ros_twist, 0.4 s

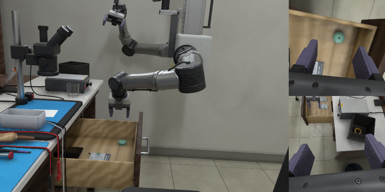R 461 -81 556, 13 82 -56, 97 2 25, 94. L 359 378 160, 0 -34 -94, -100 0 1, 66. Base. Camera 259 1511 565, -1 -96 -27, -100 -1 6

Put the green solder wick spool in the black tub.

right_twist: {linear: {x: 0.000, y: 0.000, z: 0.000}, angular: {x: 0.00, y: 0.00, z: 0.00}}
right_gripper: {position: 0.094}
left_twist: {linear: {x: -0.024, y: 0.006, z: -0.169}, angular: {x: 0.00, y: 0.00, z: 0.00}}
left_gripper: {position: 0.066}
cmd_vel: {linear: {x: 0.000, y: 0.000}, angular: {z: 0.000}}
